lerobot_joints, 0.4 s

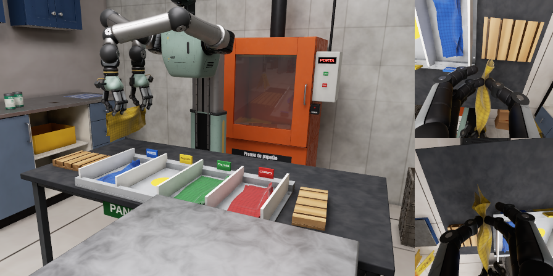R joints 110 3 -111 98 -68 17 84, 464 37 229, 0 0 -100, -20 98 0, 0, tips 0 -10 144, 23 30 152, 0 8 144, -23 30 152. L joints 106 7 -120 65 -71 26 -110, 638 72 229, 0 0 -100, 20 -98 0, 0, tips 0 11 143, 23 -20 147, 0 -6 144, -23 -23 149. Torso joints 817. Base. Camera 1467 1217 460, -77 -59 -25, -61 79 1
{"right_j1.pos": 109.7, "right_j2.pos": 2.8, "right_j3.pos": -110.9, "right_j4.pos": 98.4, "right_j5.pos": -67.7, "right_j6.pos": 16.5, "right_j7.pos": 83.7, "right_grip.pos": 0, "right_thumb_x.pos": 0.0, "right_thumb_y.pos": -9.8, "right_thumb_z.pos": 143.6, "right_index_x.pos": 23.0, "right_index_y.pos": 30.2, "right_index_z.pos": 151.7, "right_middle_x.pos": 0.0, "right_middle_y.pos": 7.6, "right_middle_z.pos": 144.3, "right_ring_x.pos": -23.0, "right_ring_y.pos": 30.2, "right_ring_z.pos": 151.7, "left_j1.pos": 105.6, "left_j2.pos": 6.5, "left_j3.pos": -120.1, "left_j4.pos": 64.6, "left_j5.pos": -70.6, "left_j6.pos": 25.9, "left_j7.pos": -110.2, "left_grip.pos": 0, "left_thumb_x.pos": 0.0, "left_thumb_y.pos": 11.2, "left_thumb_z.pos": 143.2, "left_index_x.pos": 23.0, "left_index_y.pos": -19.9, "left_index_z.pos": 146.7, "left_middle_x.pos": 0.0, "left_middle_y.pos": -5.8, "left_middle_z.pos": 144.4, "left_ring_x.pos": -23.0, "left_ring_y.pos": -22.7, "left_ring_z.pos": 148.9, "t1.pos": 816.9, "forward.pos": 0.0, "left.pos": 0.0, "turn_left.pos": 0.0}

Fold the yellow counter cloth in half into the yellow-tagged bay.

{"right_j1.pos": 109.8, "right_j2.pos": 3.0, "right_j3.pos": -110.8, "right_j4.pos": 98.8, "right_j5.pos": -67.8, "right_j6.pos": 16.4, "right_j7.pos": 83.9, "right_grip.pos": 0, "right_thumb_x.pos": 0.0, "right_thumb_y.pos": 2.7, "right_thumb_z.pos": 138.2, "right_index_x.pos": 23.0, "right_index_y.pos": 24.8, "right_index_z.pos": 150.1, "right_middle_x.pos": 0.0, "right_middle_y.pos": -10.5, "right_middle_z.pos": 135.2, "right_ring_x.pos": -23.0, "right_ring_y.pos": 25.0, "right_ring_z.pos": 150.1, "left_j1.pos": 105.7, "left_j2.pos": 6.6, "left_j3.pos": -119.9, "left_j4.pos": 64.9, "left_j5.pos": -70.6, "left_j6.pos": 25.7, "left_j7.pos": -110.0, "left_grip.pos": 0, "left_thumb_x.pos": 0.0, "left_thumb_y.pos": -1.2, "left_thumb_z.pos": 137.4, "left_index_x.pos": 23.0, "left_index_y.pos": -20.1, "left_index_z.pos": 146.4, "left_middle_x.pos": 0.0, "left_middle_y.pos": 12.3, "left_middle_z.pos": 134.6, "left_ring_x.pos": -23.0, "left_ring_y.pos": -19.8, "left_ring_z.pos": 146.3, "t1.pos": 816.9, "forward.pos": 42.7, "left.pos": 89.4, "turn_left.pos": 0.0}
